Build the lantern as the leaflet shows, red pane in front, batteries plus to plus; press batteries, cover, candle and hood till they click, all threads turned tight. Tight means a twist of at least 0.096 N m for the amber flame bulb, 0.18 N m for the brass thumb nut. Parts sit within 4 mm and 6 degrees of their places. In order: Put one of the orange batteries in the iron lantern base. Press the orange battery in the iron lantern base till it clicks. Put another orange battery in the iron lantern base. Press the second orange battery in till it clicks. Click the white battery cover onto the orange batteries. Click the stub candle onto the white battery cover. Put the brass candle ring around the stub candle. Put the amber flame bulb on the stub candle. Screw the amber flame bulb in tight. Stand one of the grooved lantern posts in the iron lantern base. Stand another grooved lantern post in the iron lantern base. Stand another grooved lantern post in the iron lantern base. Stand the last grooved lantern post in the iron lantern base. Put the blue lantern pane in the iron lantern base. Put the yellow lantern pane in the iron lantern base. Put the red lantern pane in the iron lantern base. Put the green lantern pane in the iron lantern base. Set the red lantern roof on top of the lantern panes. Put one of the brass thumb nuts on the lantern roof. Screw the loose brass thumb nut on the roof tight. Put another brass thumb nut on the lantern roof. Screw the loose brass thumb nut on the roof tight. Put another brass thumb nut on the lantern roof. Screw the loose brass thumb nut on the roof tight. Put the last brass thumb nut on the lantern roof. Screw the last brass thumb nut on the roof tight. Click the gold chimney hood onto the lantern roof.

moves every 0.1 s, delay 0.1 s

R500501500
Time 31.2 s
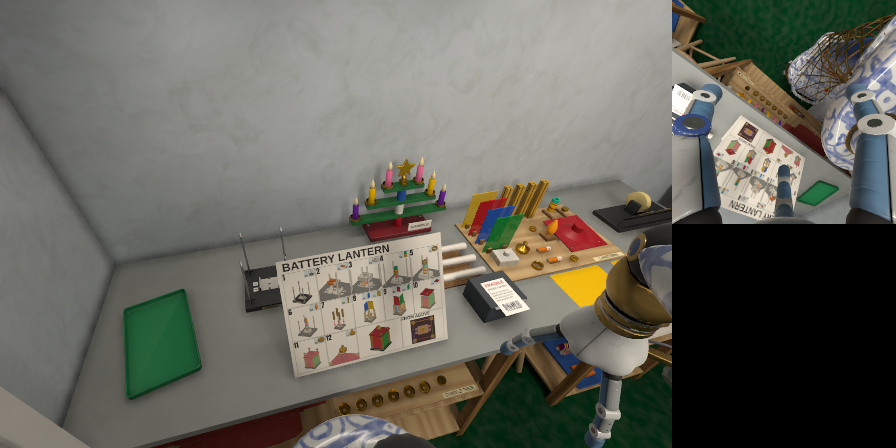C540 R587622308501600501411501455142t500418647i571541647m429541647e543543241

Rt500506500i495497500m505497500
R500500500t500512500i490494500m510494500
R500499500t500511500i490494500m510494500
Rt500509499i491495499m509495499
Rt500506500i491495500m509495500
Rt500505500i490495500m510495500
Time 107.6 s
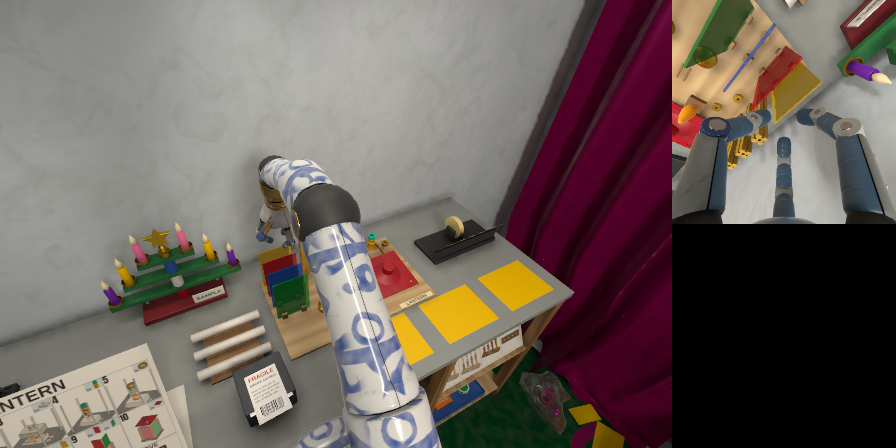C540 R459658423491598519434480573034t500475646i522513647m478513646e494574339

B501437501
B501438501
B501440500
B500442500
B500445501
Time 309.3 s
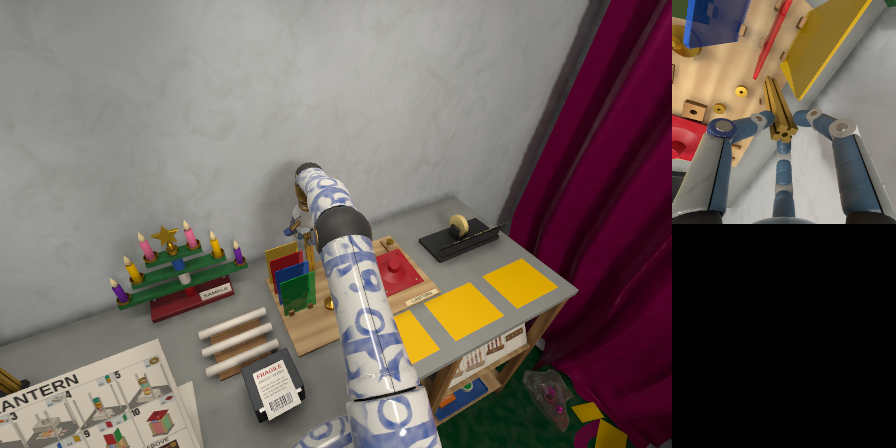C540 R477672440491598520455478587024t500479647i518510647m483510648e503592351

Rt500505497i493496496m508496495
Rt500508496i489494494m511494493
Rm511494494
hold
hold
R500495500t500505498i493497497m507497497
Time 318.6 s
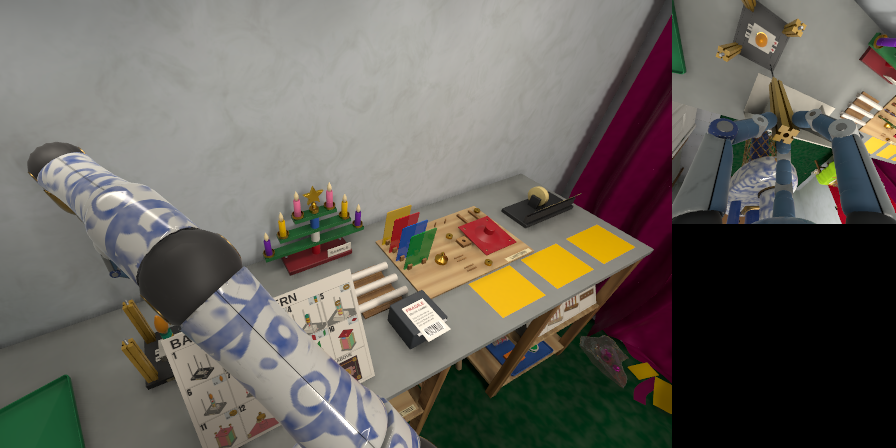C540 R410623358516599506589483542021t500482645i517510646m484509646e465564305

hold
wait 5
R500502500
R500502499
R499502499
R499503499
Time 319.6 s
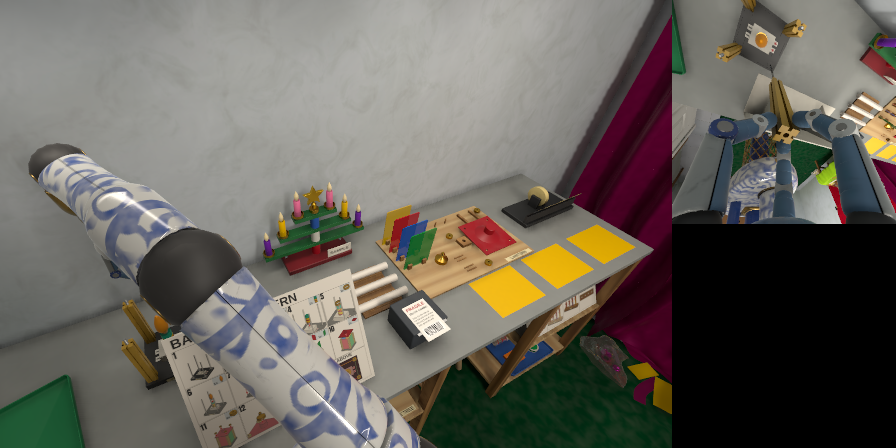C540 R410624358516599506589483542021t500482645i517510646m484509646e465564305

R500504500
R500504500
R501505500
R502506499500499501500
R503505499
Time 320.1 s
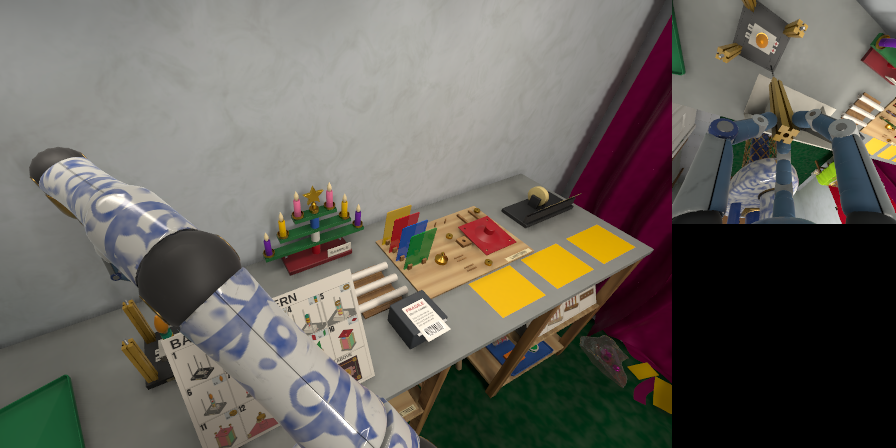C540 R410626358516599506589483542021t500482645i517510646m484509646e465564305

R504505499500500501500
R504505500
R504505500
R503505499
R501506499
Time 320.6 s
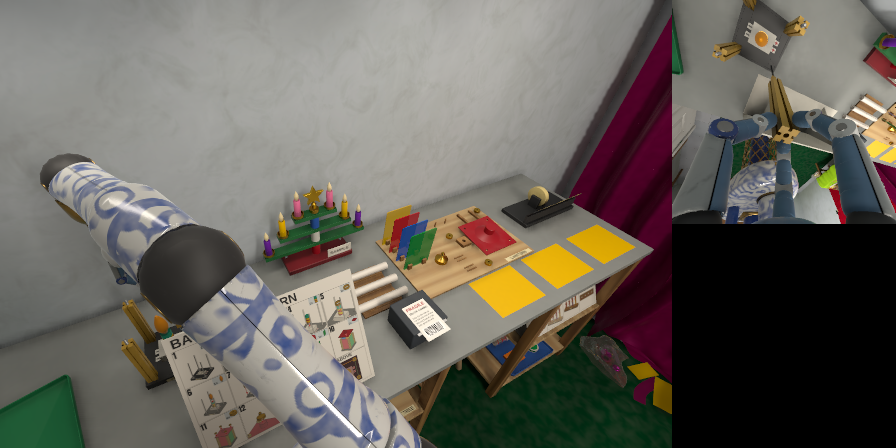C540 R411628358514599506589484542021t500482645i517510646m484509646e466562304

R500507500
R499507501
R499506501
R499506500
R498506500
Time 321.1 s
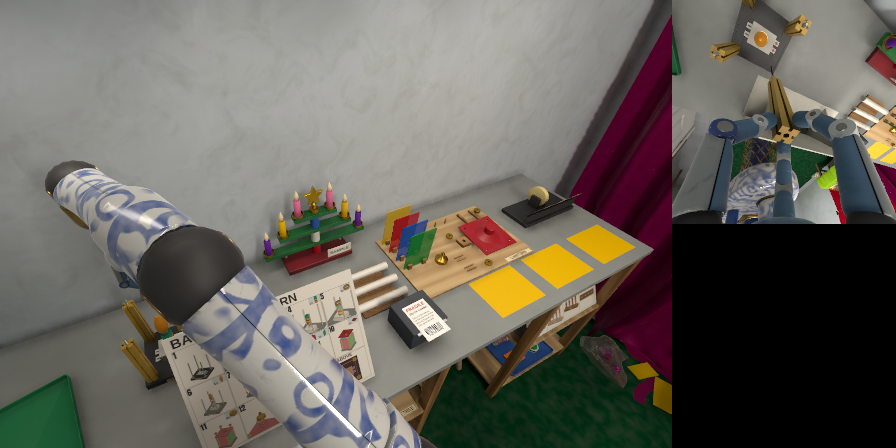C540 R411631358514599506589484542021t500482645i517510646m484509646e466562304

R498506501
R498506501
R499506500
R500505500
hold
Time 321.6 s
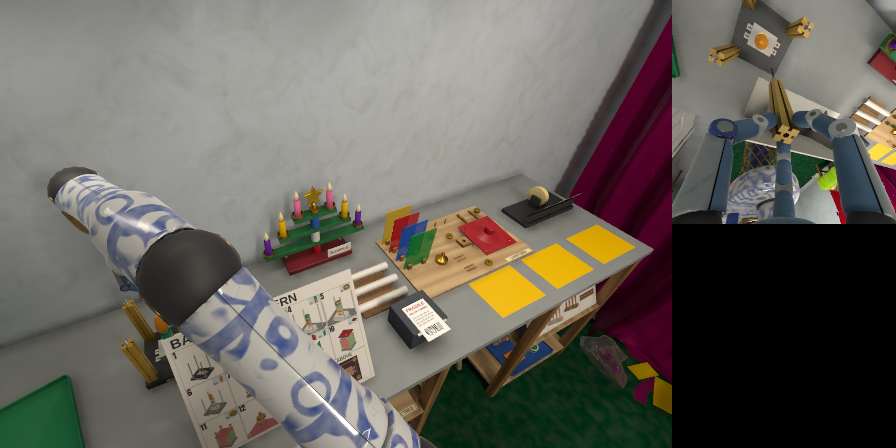C540 R410634359515599506589484542021t500482645i517510646m484509646e465564305

R500501500500500501500
hold
hold
hold
R500505500
R501509500
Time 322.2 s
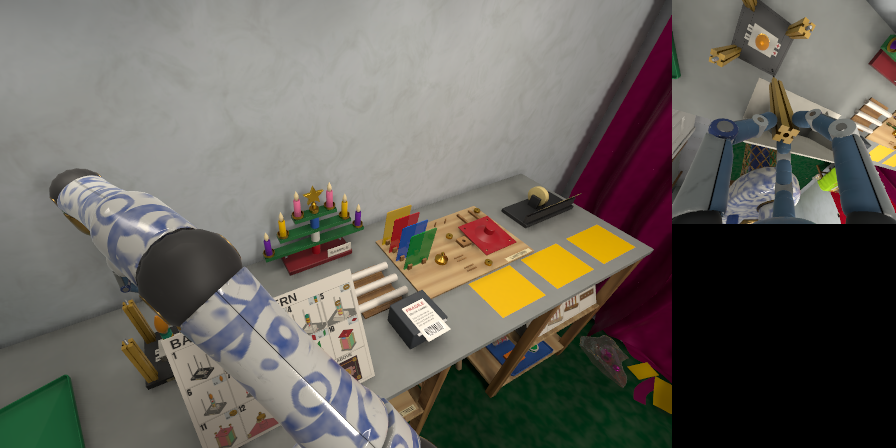C540 R410634359514599506589485542021t500482645i517510646m484509646e465564305

R500514500
R500517500
R500522500
R500525500
R500527500500499499500
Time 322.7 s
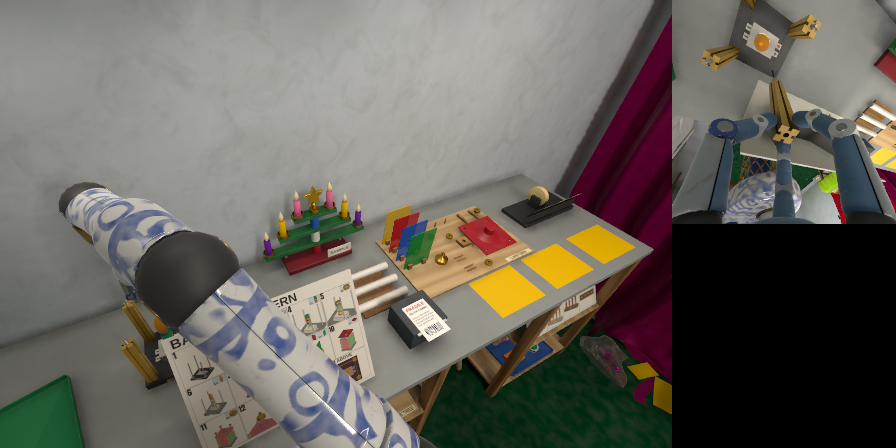C540 R410642359514599506589485542021t500482645i517510646m484509646e464565305

R499527500
R499528500
R500527500
R500527500
R500527500
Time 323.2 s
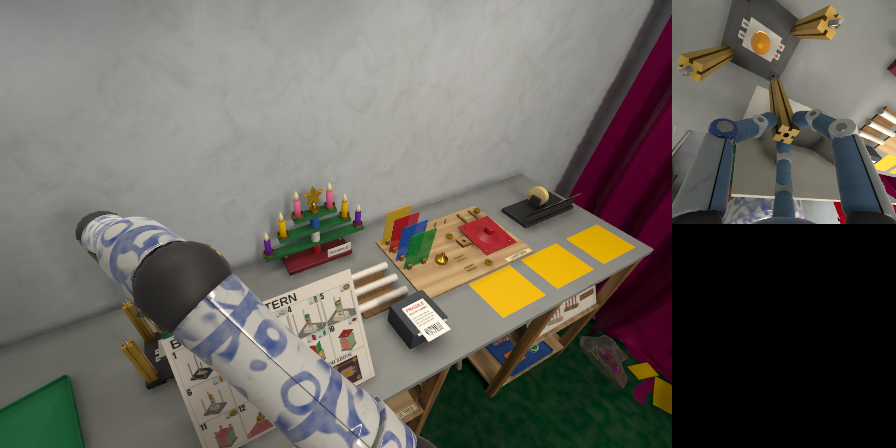C540 R410656359515599506589484543021t500482645i517510646m484509646e461570306

R499526500
R499523500
R500518500i486497494m514497494
R500512500i487498495
R500507500i487497494
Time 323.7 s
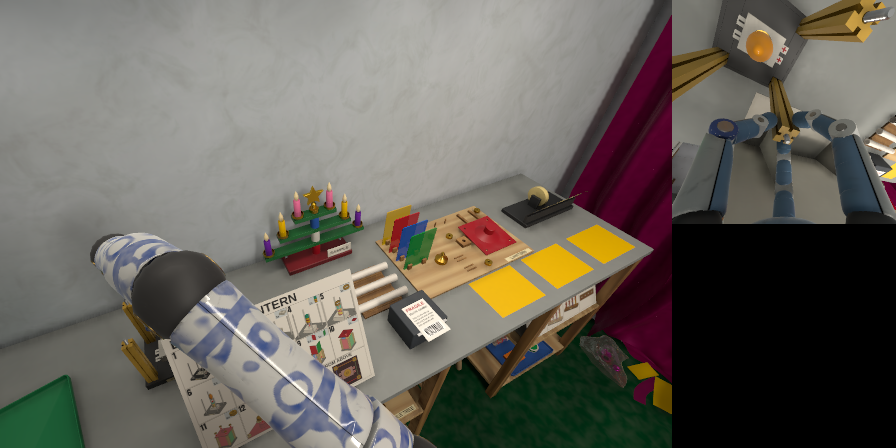C540 R409669359515599506589484543021t500482645i517510646m484509646e458574308

R500506500i487498495
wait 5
Ri494499498m507499498
Rt500499500i499500500m501500500
Ri501500500m499500500
Rt500498500i501501500m499501500
Rt500497500i502501500m498501500
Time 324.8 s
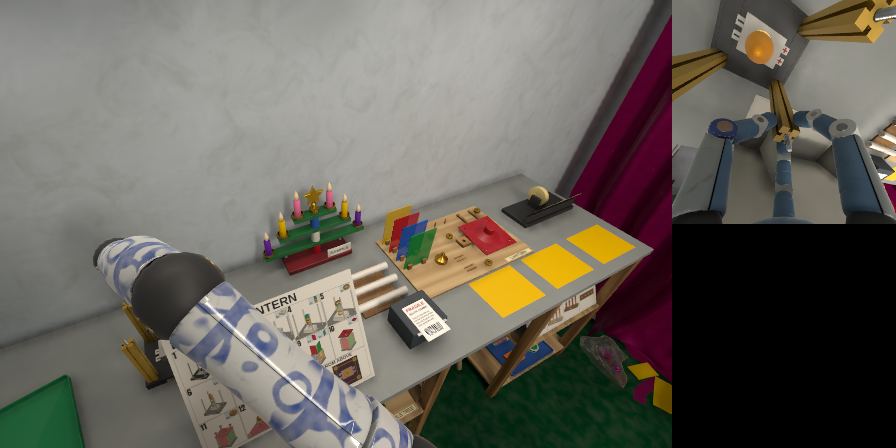C540 R409670359515599506589484543023t500482645i518510646m483509647e457575308

Rt500497500i502502500m498502500
hold
Ri501501500m498502500
R500493500t500498501
R500480500t500498501
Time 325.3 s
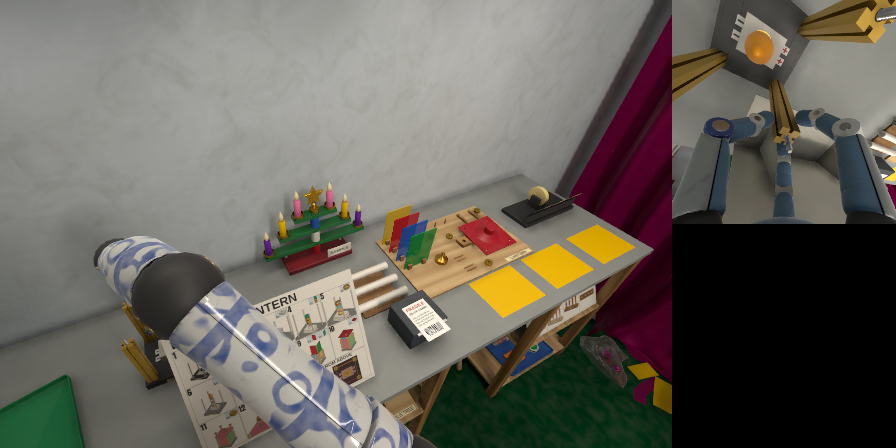C540 R409671359515599506589484543029t500478645i520512646m480511647e457575308

R505469504500502500500t500498501
R515463510501506500500i501500501
R527470517501510501500t500504501i497498501m505497500
R539485524502514501500t500505500
R546497529502517501500t500505500i495497500
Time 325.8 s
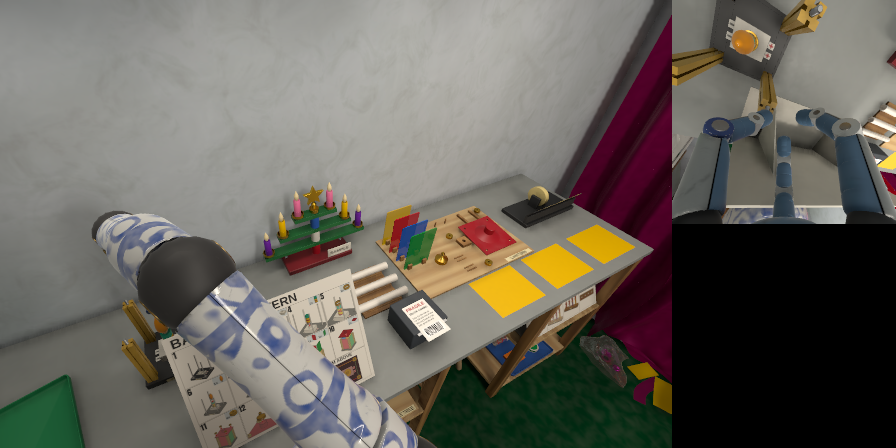C540 R415656363514599507592485535030t500477647i520512647m480512647e463567307

R547501530502518501500t500504499i495497498m505497498
R547501530503517502500t500509496i488493494m511493494
R548501530503517502500t500501500i499499500m501500500
R548501530503518501500
R547501531503518501500t500496502m495503503
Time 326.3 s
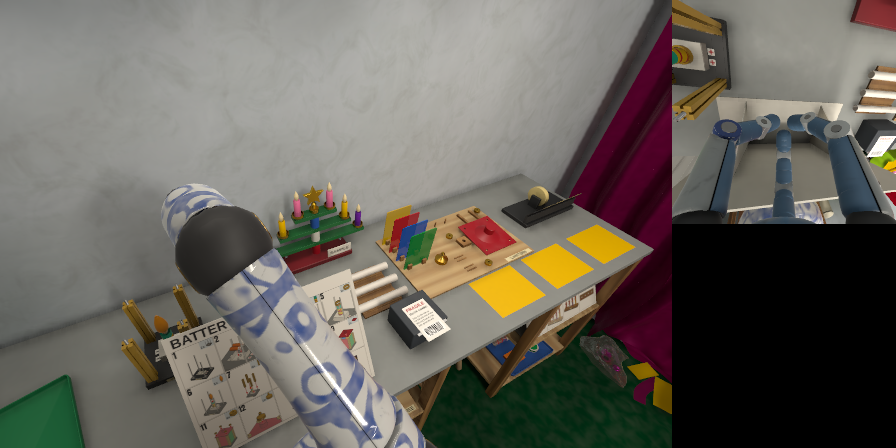C540 R440655379513599506599487504008t500487645i510506644m490506644e473561312

R547501530503517501500
R547501530503517502500
R548502530503517502500
R547502530503518501500
R547501531503518501500
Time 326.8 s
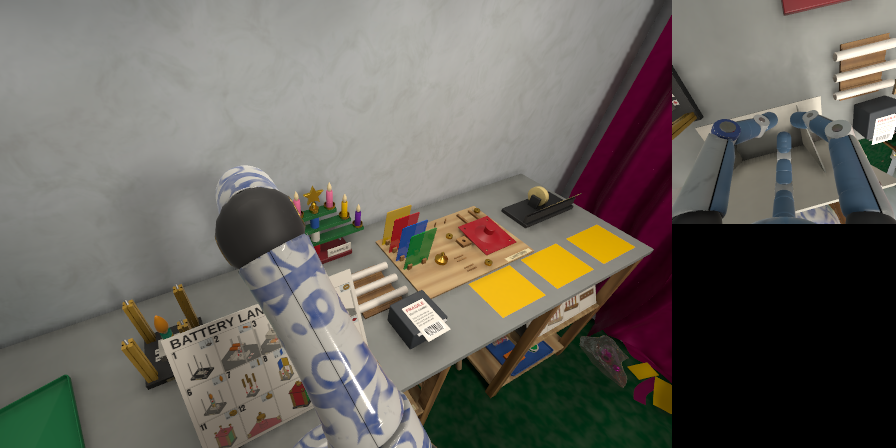C540 R465655395512599507595491471018t500483646i515508647m485509646e481561320

R546501530503517502500
R547501530503517502500
R548502530503517501500
R547501531503517501500
R547501530503518502500
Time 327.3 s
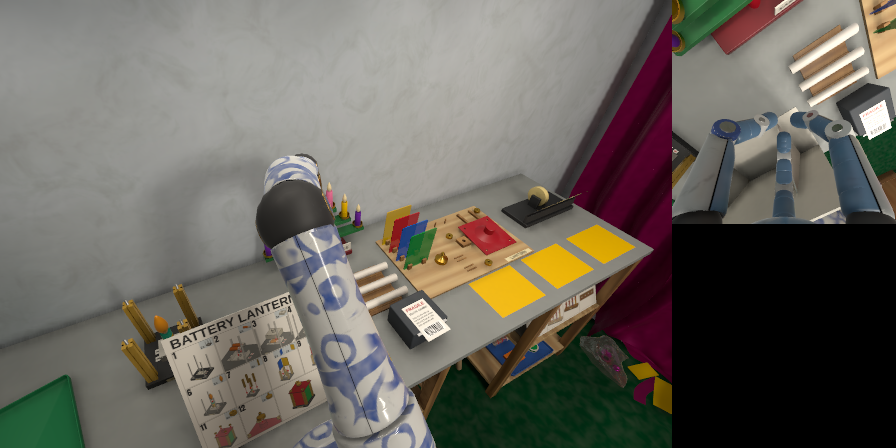C540 R491655412511599508581495442018t500483646i515509647m485509646e489566331

R547502530503518502500
R547502530503517502500
R547503531504517501500
R547504530504517501500
R538509524503514501500
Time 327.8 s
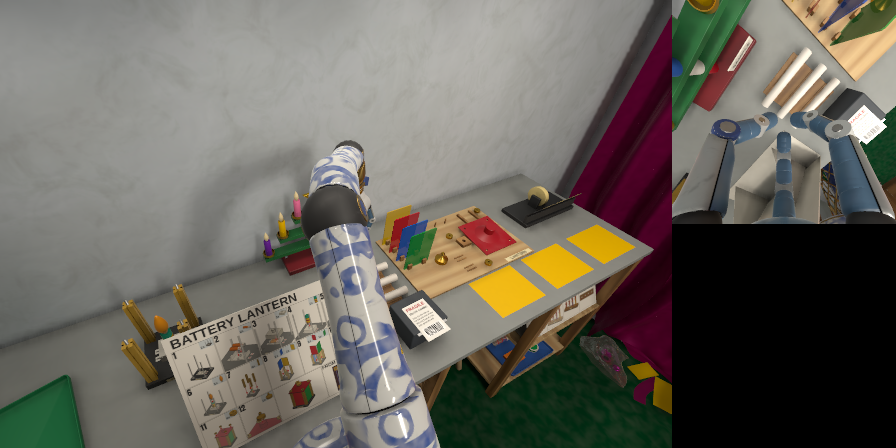C540 R516655429511599509558501418018t500483646i515509647m485509646e501578344

R522515514502508501500
R508514505
R501507501
hold
hold
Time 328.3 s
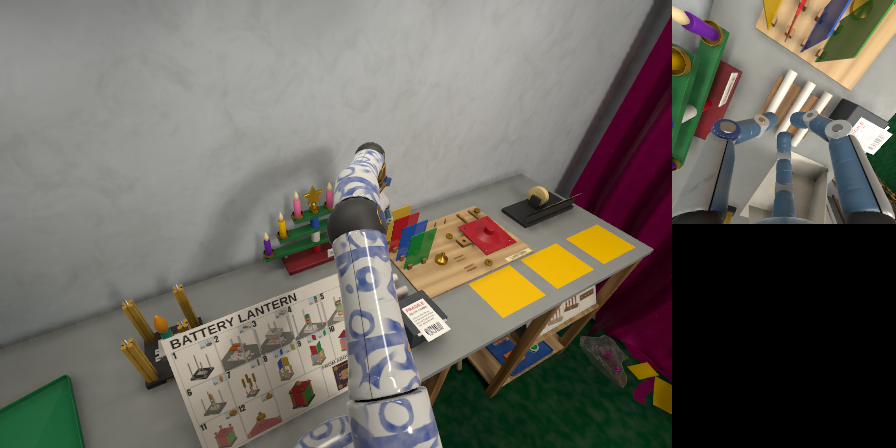C540 R527660436511599510546504411018t500483646i515509647m485509646e509587350

R500501500
B500498500
B500490500
B500478500
B499467501
B499459501
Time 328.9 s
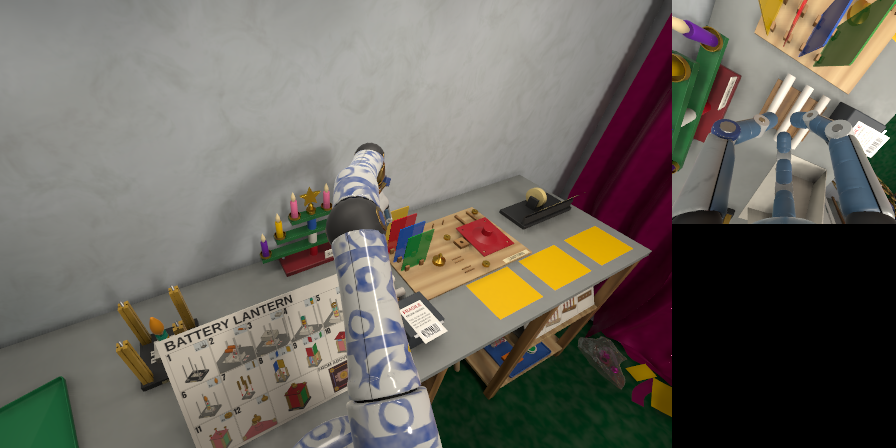C540 R527660436511599510546504412018t500483646i515509647m485509646e511586351

B499453501
B499451501
B499451501
B499455501
B499462501
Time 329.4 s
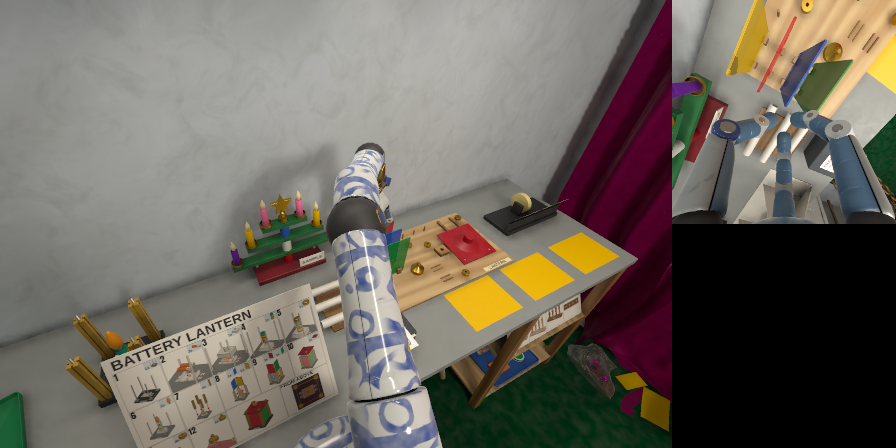C540 R527660436511599510546504412018t500483646i515509647m485509646e509586350

B500471500
B500481500
hold
hold
hold
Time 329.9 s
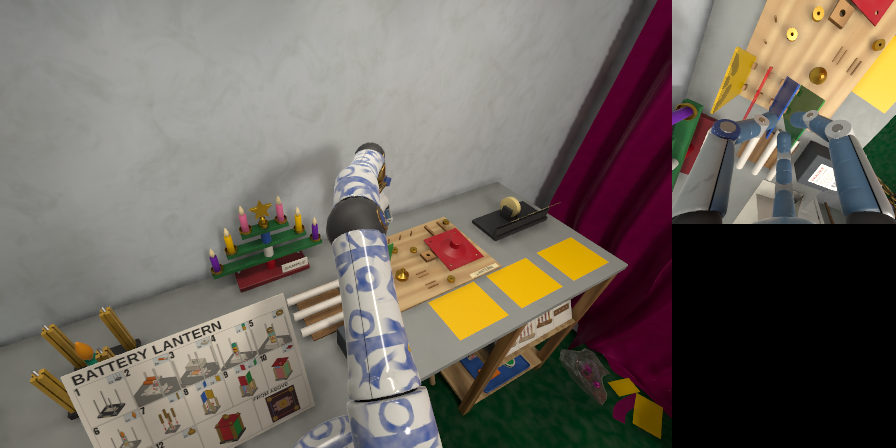C540 R526661436511599510546504412018t500483646i515509647m485509646e508586350

hold
hold
hold
R501507501
R503512501500501500500
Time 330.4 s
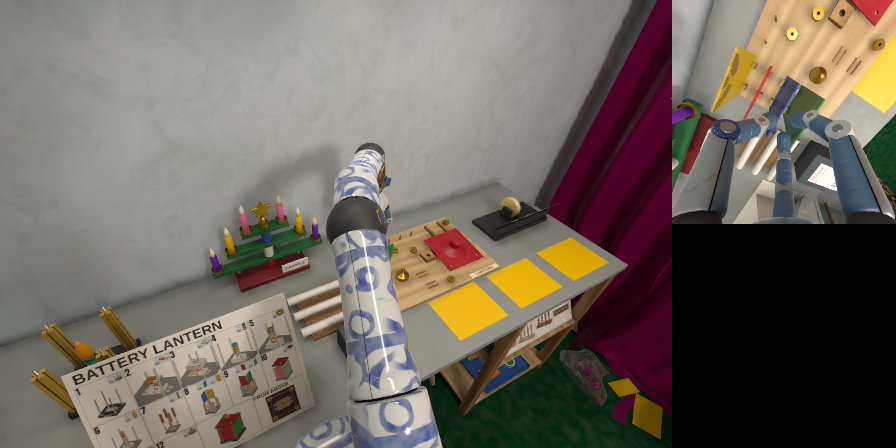C540 R527660436511599510546504412018t500483646i515509647m485509646e509587350

R502509501
hold
R500501500
hold
hold
hold
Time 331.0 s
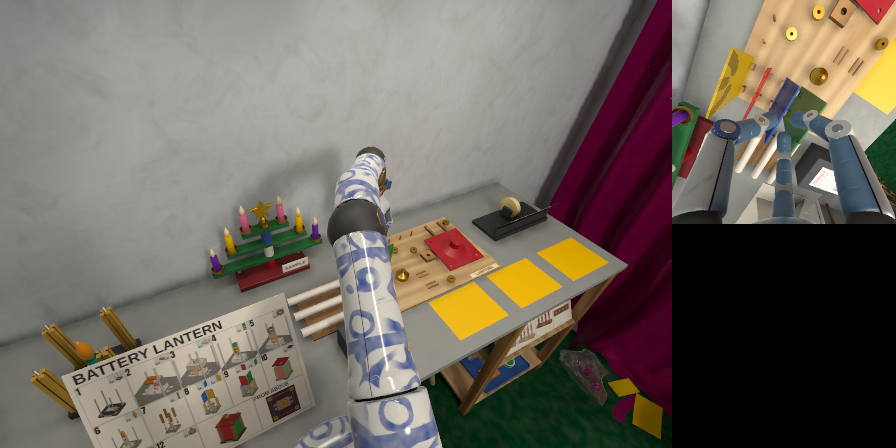C540 R527663436511599510546504411018t500483646i515509647m485509646e509588351

hold
R499511499
R498520498501500500500
R499522499
R500519499
R500514499
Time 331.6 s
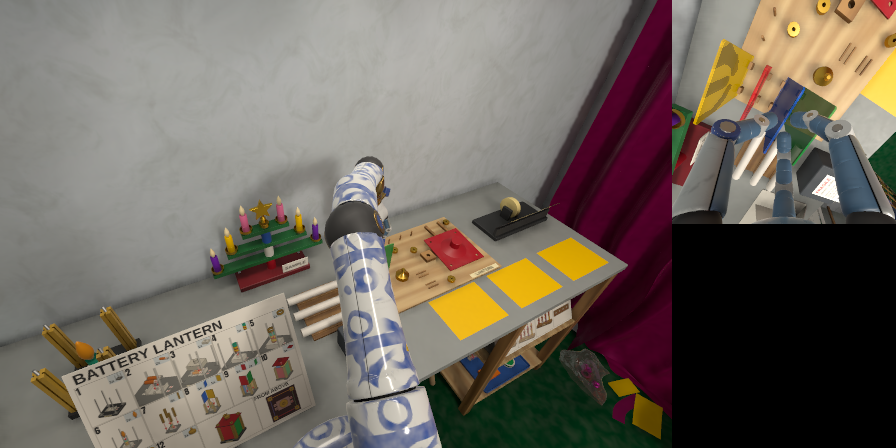C540 R527670436511599511546504411018t500483646i515509647m485509646e508589351

R499509500
hold
hold
Rt500503500i498499500m502499500
Rt500505500i496498500m504498500
hold
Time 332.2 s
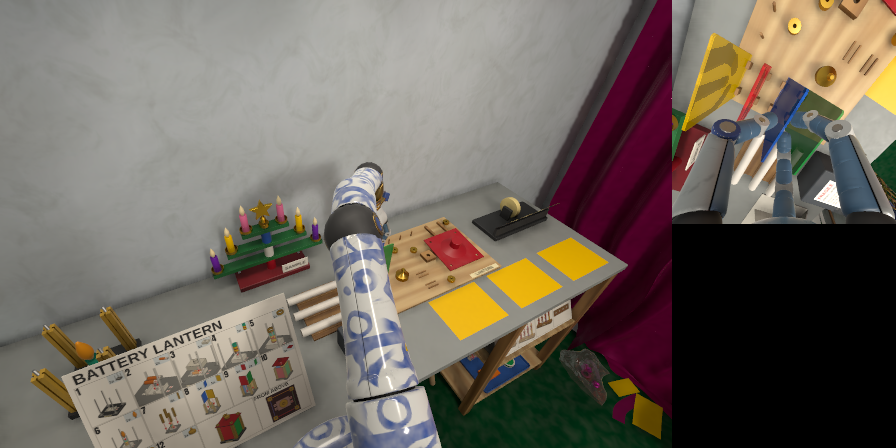C540 R527673436511599511546505411018t500483646i515508647m485508647e508591351

Rt500505500i495497500m504498500
Rt500505500i495497500m504497500
Rt500505500i495497500m504497500
Rt500499500i495497500m502498500
Rt500501499i496497499
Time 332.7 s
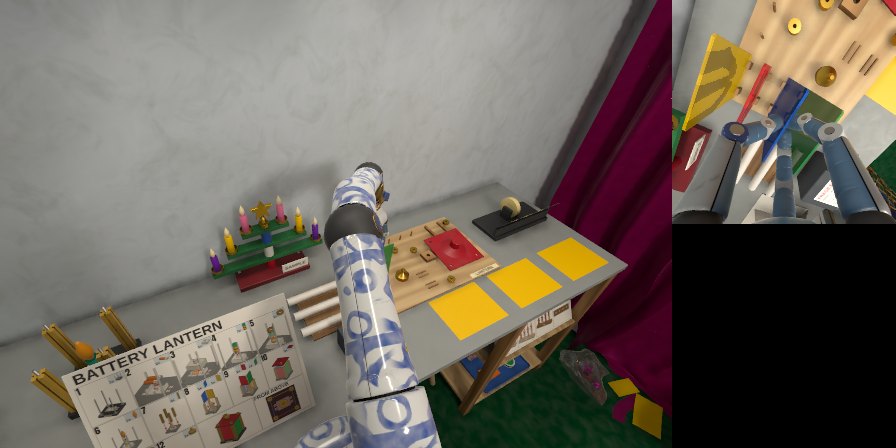C540 R527673436511599511546505411005t500490647i509506647m490506647e508591351

Rt500506497i495496496m505497496
Rt500510495i493495494m509495494
Rt500512494i491493493m511493493
Rm509493495
Rt500510495m508493495
Rt500509496i492492494
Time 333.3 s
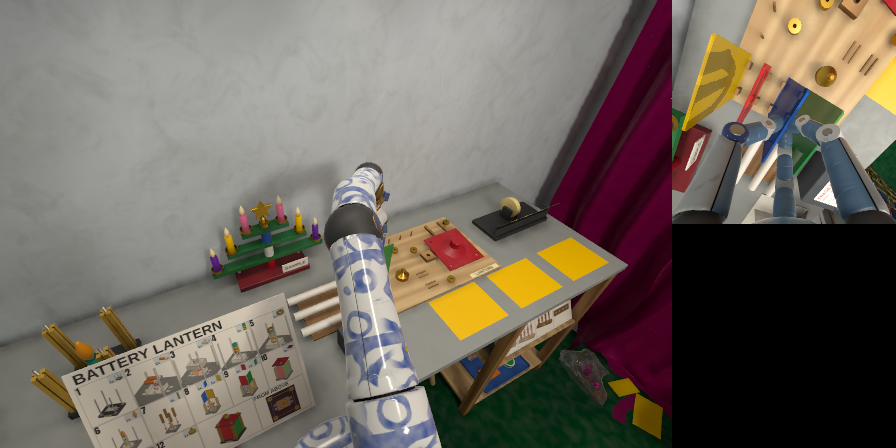C540 R527673436511599511546505411001t500491646i506505646m493505646e508591351

hold
R500500500t500511495i490491493m509492494
R500495500t500514493i487489491m512490492
R500488499t500514492i487489490m512490491
R497474498500499500500
R490463495500497500500m512489491
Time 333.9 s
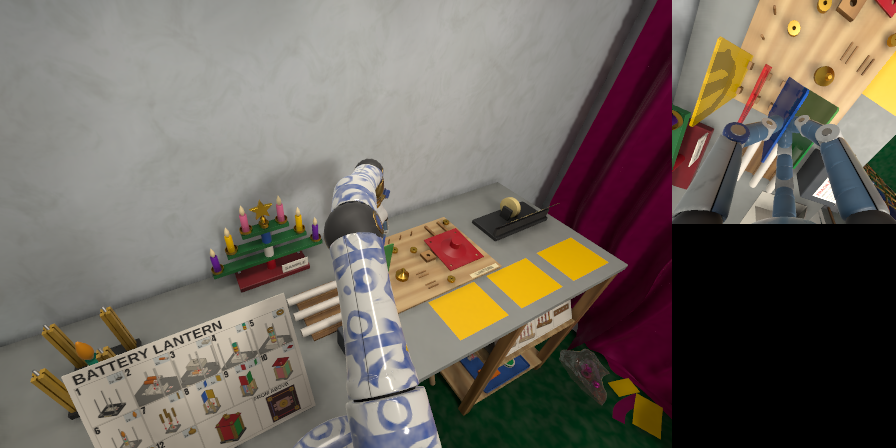C540 R527670435511599511546505411000t500491647i506505646m494505646e508590351

R476467488500492500500
R462478481499487500500
R455484477499485500500
R454486476499485500500
R455487476499485500500i488488491m511489492
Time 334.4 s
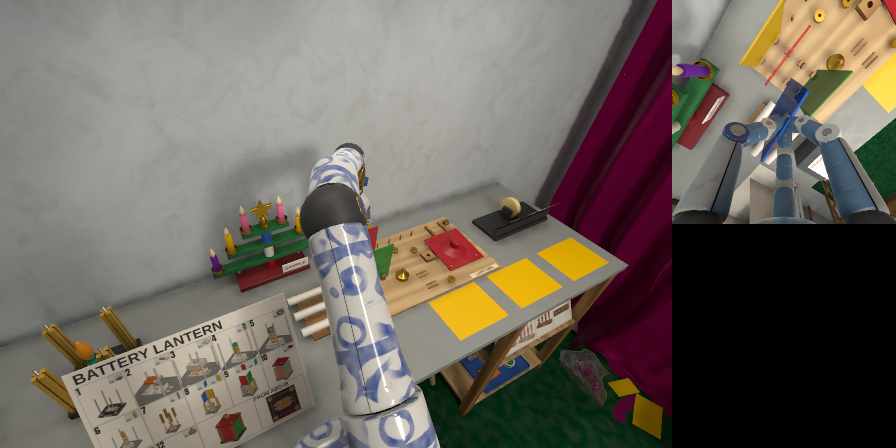C540 R510655427508599513562505422000t500491647i506504646m494504645e500575342

R454487477499484500500
R454487477499484500500
R454487477499485500500
R454487477500485500500
R454487477500485500500
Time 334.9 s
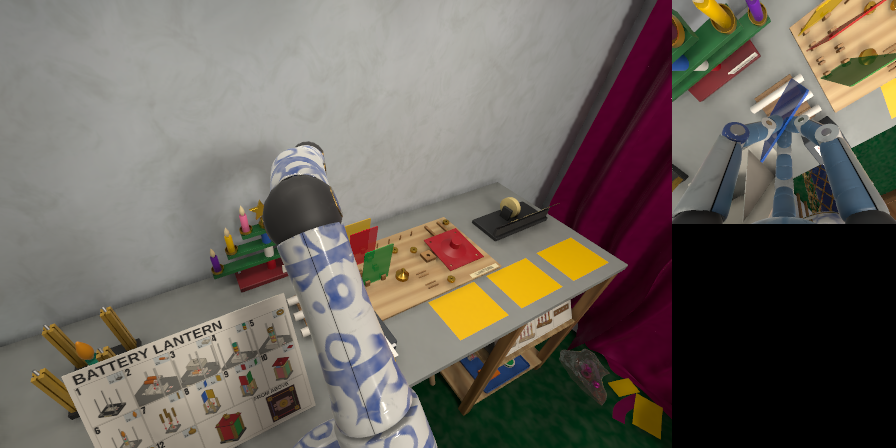C540 R485648415505599515582504443000t500490647i506504646m494504646e490563329

R455487477499484500500
R455487478499484500500
R455488478499485500500
R454487477499485500500t500515492i489488491m510489492
R454487477500485500500
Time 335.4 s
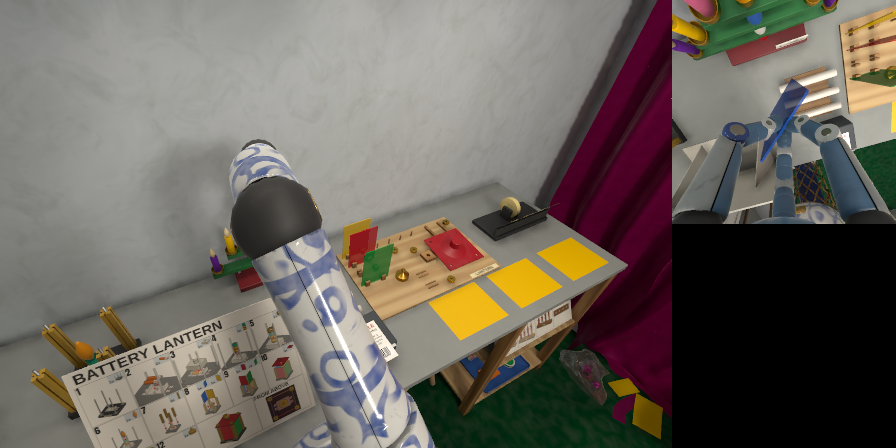C540 R460640402501599515595504468000t500490647i506504646m494504646e485558319

R454487477500485500500
R454487477499484500500
R454487478499484500500
R455488478500485501500
R454488477500485501500
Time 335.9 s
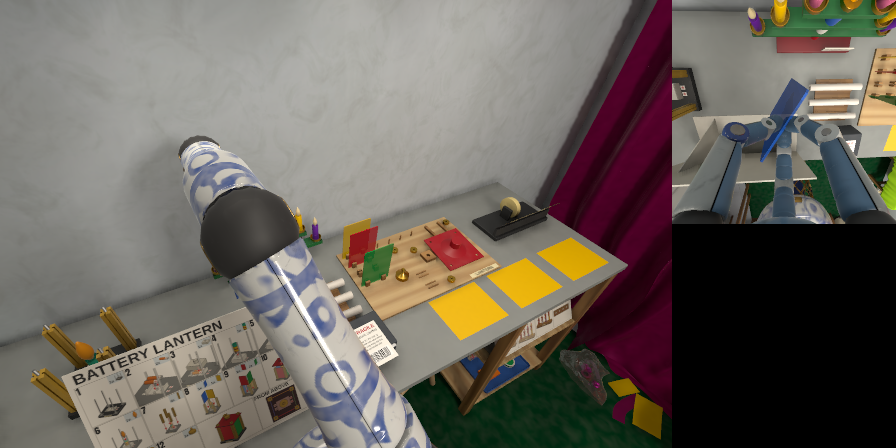C540 R436633390497599515600503497000t500490647i506504646m494504646e479556312

R454487478500485500500
R454487478499484500500i490488491m509489492
R454487477499484500500
R455487477500485500500
R454488477500485501500
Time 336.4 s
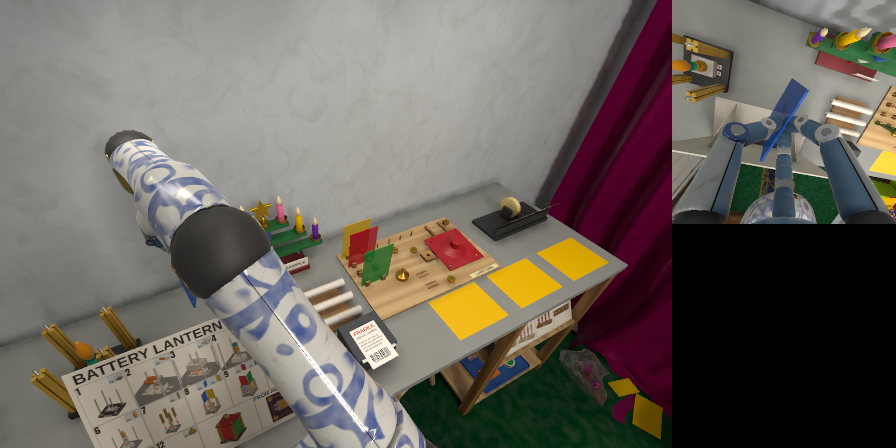C540 R411625377494599513597503526000t500490647i506504646m494504645e472561310

R456489479500485501500
R466491483499488500500
R478495489499492500500t500516491i491488492m508489493
R489498495
R497500499500499501500
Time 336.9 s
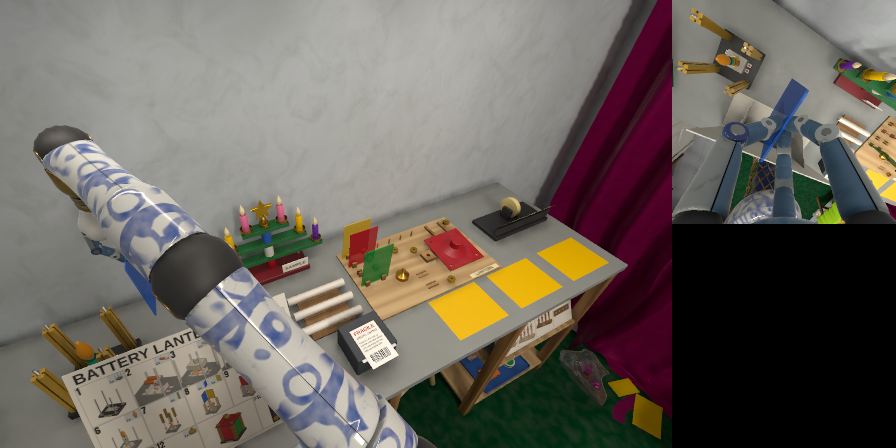C540 R393620368491599511589503545000t500490647i506504646m493504645e462572312

hold
R501501500
hold
B500504500
B500511500
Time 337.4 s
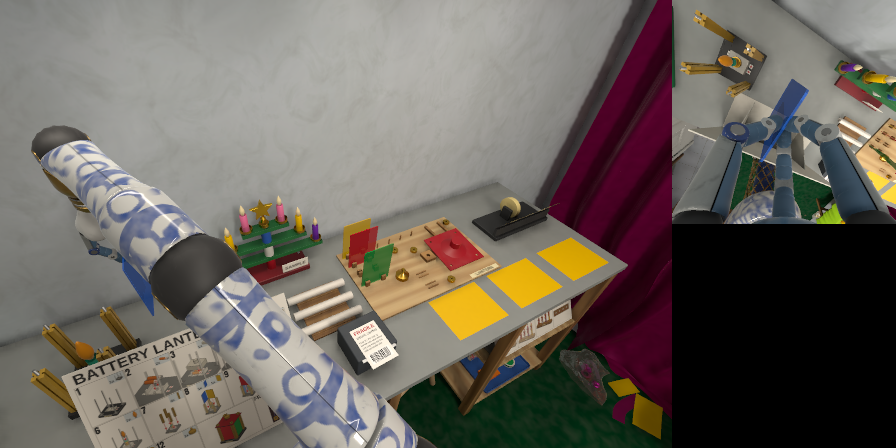C540 R393620368490599511589504545000t500490647i506504646m493504645e462572312

B500520500
Ri492488493m507489494 B500527500
B501534500
B501539500
B500544500
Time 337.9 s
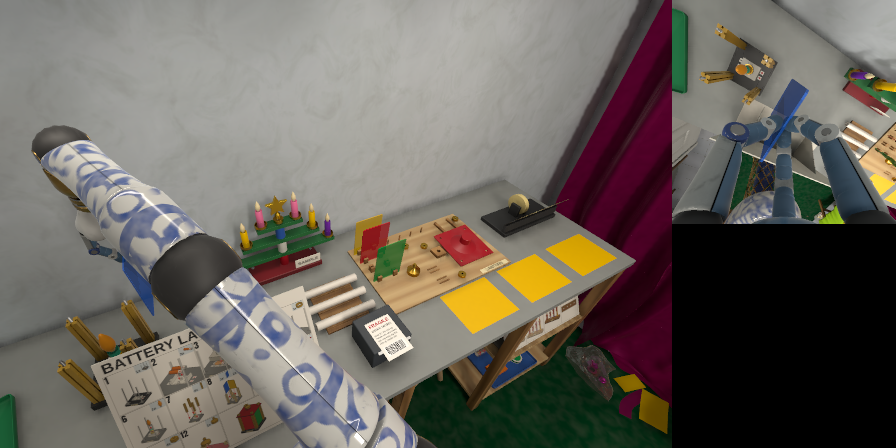C540 R393620368490599511589504545000t500490647i506504646m493504646e464572312

B500547500
B501548500
B501548500
B500547500
B500543500
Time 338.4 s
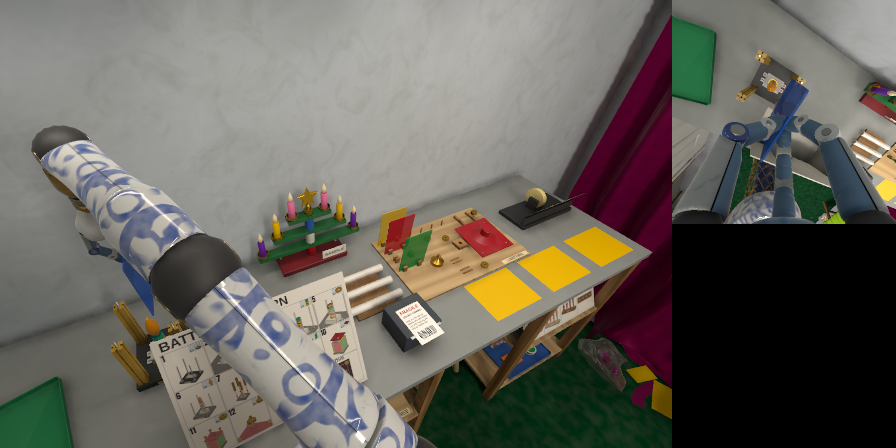C540 R393620368490599511589504545000t500490647i506504646m493504646e462572312

B500538500
B500532500
B500525500
B501518500
Rt500517490i493487493 B501510500
